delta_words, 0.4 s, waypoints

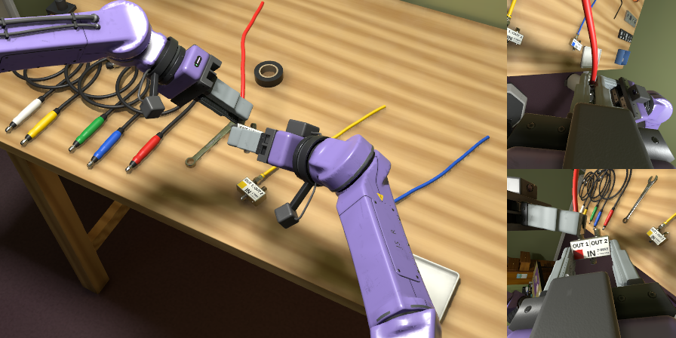R -66 811 681, -67 41 62, 66 71 25, 54. L -84 788 726, 73 67 -15, 61 -73 -31, 11. Camera 1865, -6 79 61, 100 8 0

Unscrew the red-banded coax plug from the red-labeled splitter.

R right 0 tipaway 0 close 10 L right 5 up 3 away 2 tipaway 2 ccw 12 tipleft 30 close 3
